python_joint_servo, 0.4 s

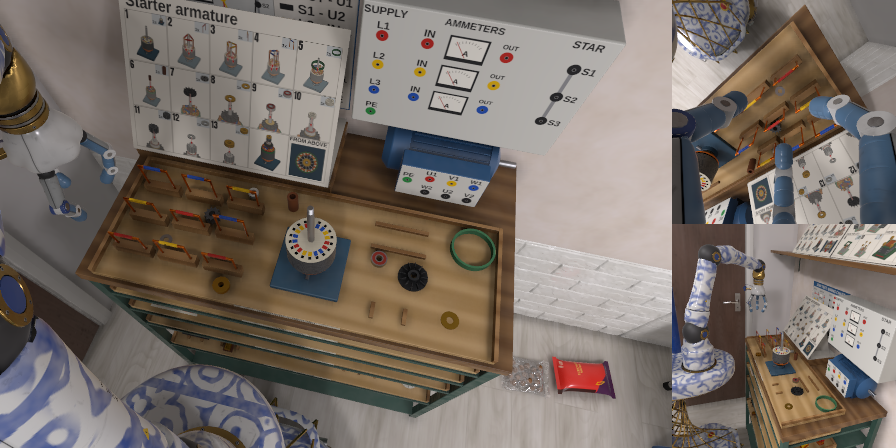R joints -47 13 -10 92 2 76 15, 397 268 236, -1 0 -100, 93 37 -1, 58, tips 0 -44 147, 29 17 147, -29 17 147. Torso joints 506. Base. Camera 120 -158 797, 48 7 -87, 22 -97 4
arm.servo_j([-0.815, 0.230, -0.174, 1.605, 0.043, 1.319, 0.260])
arm.gripper.move(0.058)
arm.move_thumb(0.000, -0.044, 0.147)
arm.move_index(0.029, 0.017, 0.147)
arm.move_middle(-0.029, 0.017, 0.147)
torso.move(0.506)
base.move(0.000, 0.000, 0.000)

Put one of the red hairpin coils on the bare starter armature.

arm.servo_j([-0.834, 0.274, -0.199, 1.729, 0.066, 1.149, 0.535])
arm.gripper.move(0.032)
arm.move_thumb(0.000, -0.024, 0.146)
arm.move_index(0.020, 0.012, 0.147)
arm.move_middle(-0.020, 0.012, 0.147)
